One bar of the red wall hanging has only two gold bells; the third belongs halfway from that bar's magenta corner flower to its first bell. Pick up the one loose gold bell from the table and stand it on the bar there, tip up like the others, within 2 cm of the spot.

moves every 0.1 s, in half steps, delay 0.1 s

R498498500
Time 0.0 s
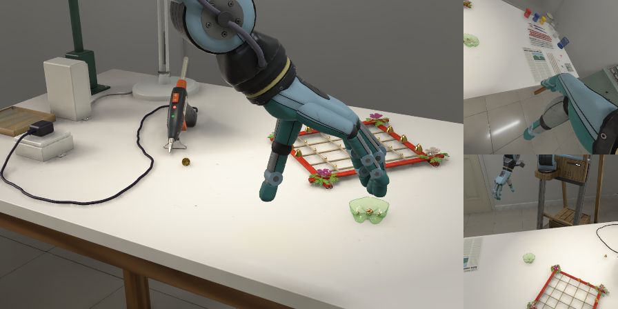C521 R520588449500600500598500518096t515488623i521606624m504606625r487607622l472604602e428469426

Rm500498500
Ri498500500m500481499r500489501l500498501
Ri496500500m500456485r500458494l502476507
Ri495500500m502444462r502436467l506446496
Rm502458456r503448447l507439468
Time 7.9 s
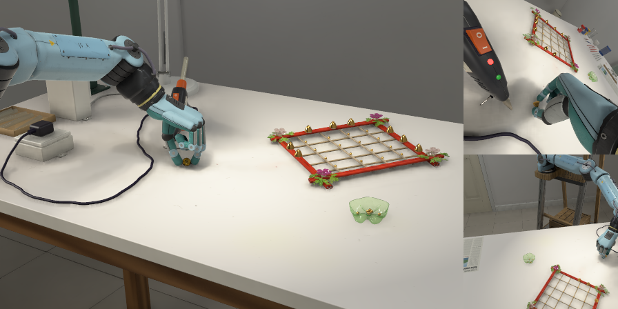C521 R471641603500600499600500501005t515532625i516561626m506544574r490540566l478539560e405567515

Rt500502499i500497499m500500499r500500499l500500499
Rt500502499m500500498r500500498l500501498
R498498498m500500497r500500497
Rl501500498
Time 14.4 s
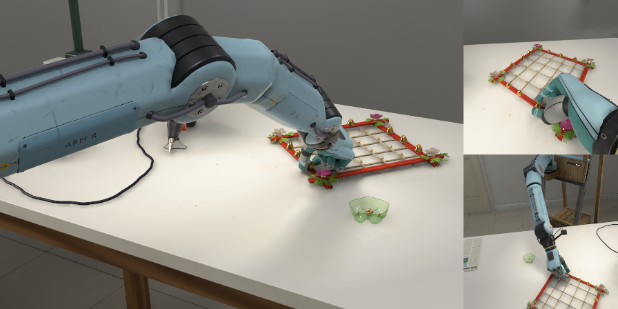C521 R531640589465580549582500558007t515531625i516561625m506544572r490541564l478539557e482560473

Rm500500502l500500502
Ri500503500r500500502
hold
Ri500501500m500499501r500499501
R498494498
R498488498
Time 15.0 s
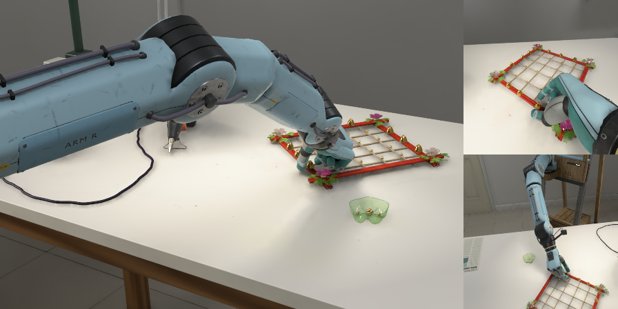C521 R531640589465580549582500558014t515526625i515567625m506544574r490541566l478539559e482560473

R498478498
R498468500
R496454498
R490438495
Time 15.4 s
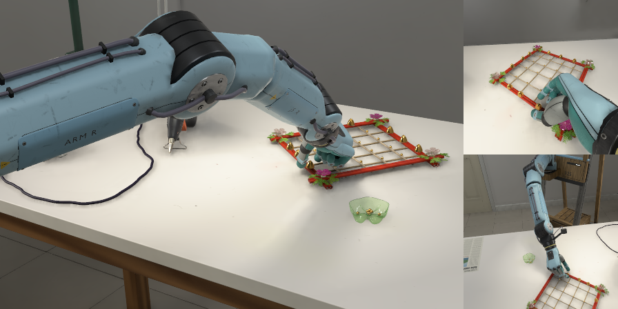C521 R531637589465580549582500557014t515526625i515567625m506543575r490540566l478539559e482556473

R481422486
R470406478
R460406469
R456416469
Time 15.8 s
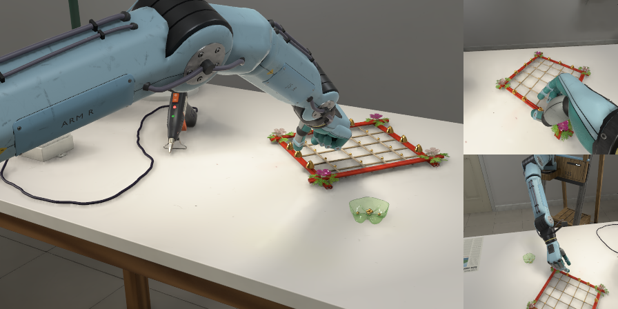C521 R529627588465580550582500557014t515526625i515567625m506543575r490540566l478539559e481547471

R462438473500500500500
hold
hold
R494492496
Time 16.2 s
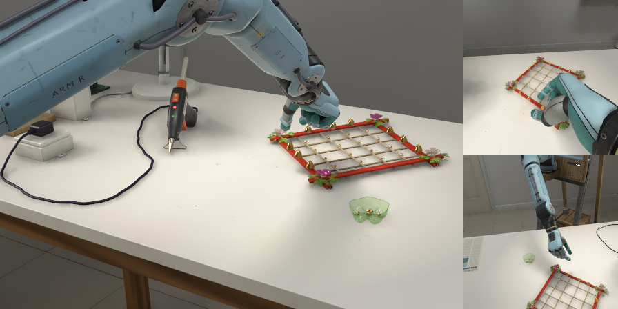C521 R524617584466580550582500557014t515526625i515567625m506543575r490540566l478539559e480534466

hold
hold
hold
hold
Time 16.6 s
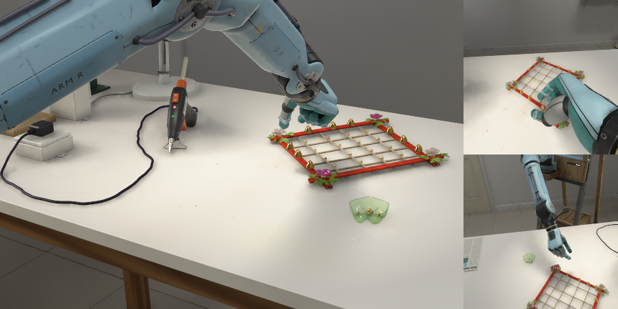C521 R523616584465580550582500557014t515526625i515567625m506543575r490540566l478539559e480533465

hold
hold
hold
hold
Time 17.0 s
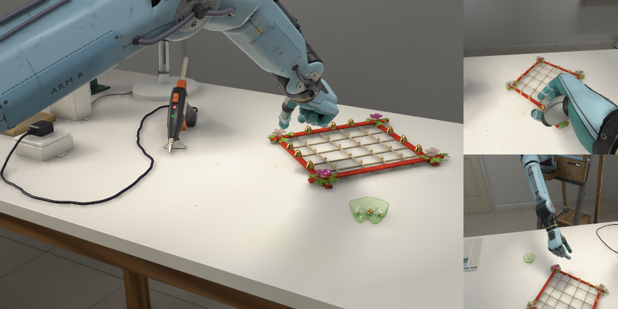C521 R523616584465580550582500557014t515526625i515567625m506543575r490540566l478539559e480533465

hold
hold
hold
hold
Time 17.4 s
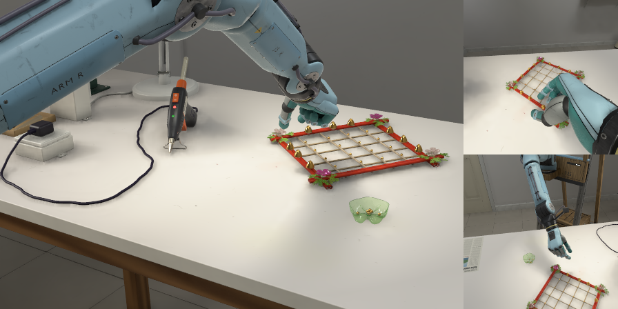C521 R523616584465580550582500557014t515526625i515567625m506543575r490540566l478539559e480533465

done
